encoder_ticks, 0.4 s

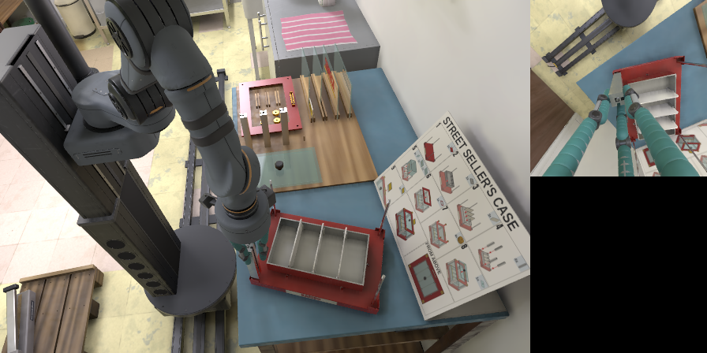R joints 36 17 36 123 -7 25 -68, 373 -341 168, -1 1 -100, -16 99 1, 25. Torso joints 880. Base. Camera 444 -698 875, -3 63 -77, 99 -8 -10
2458,2241,2458,3448,1969,2331,1276,25,880,0,0,2048

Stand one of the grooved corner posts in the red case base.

2454,2246,2498,3448,1981,2284,1287,0,880,0,0,2048
